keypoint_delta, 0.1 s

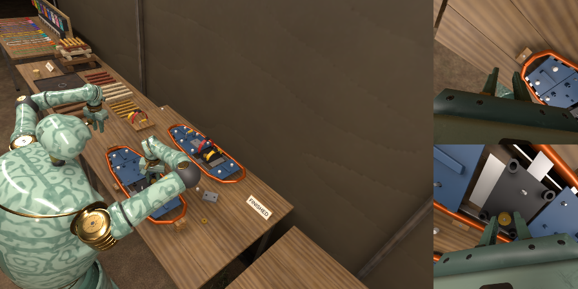R -180 953 877, 0 100 0, -100 0 2, 33. L -502 877 1127, -1 100 0, 93 1 -36, 29. Base. Camera 1829, 8 62 78, 99 -12 0

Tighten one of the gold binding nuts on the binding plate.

R500500501501500500501500498 L500500500 B500500500
